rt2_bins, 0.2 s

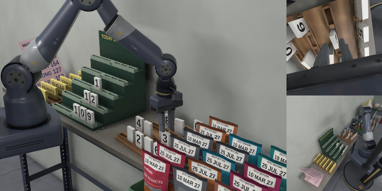R 491 -238 99, 1 0 -100, -98 -18 -1, 27. Base. Camera -165 -1448 762, 40 84 -37, 90 -43 -2

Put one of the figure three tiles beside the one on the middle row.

0 128 129 128 128 128 128 193 128 128 128
